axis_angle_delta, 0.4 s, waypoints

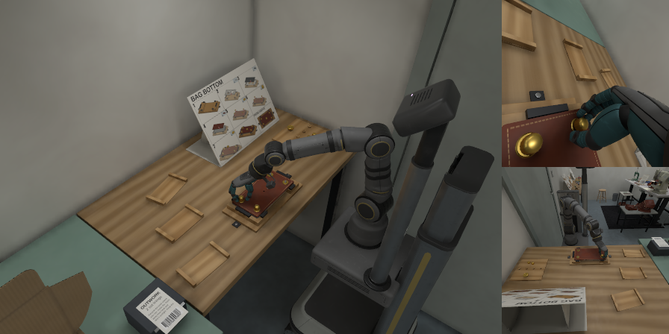R 422 273 55, -1 -1 -100, 82 58 -2, 21, tips 12 23 105, 20 56 105, 5 57 106. Base. Camera -179 1008 1006, 46 -60 -65, -79 -62 1

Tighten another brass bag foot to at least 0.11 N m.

position: 0.2 0.1 0.2; rotation: 0.01 -0.01 1.00 53.1; thumb: 0.0 -0.1 0.0; index: 0.0 0.0 0.0; middle: 0.0 0.0 0.0
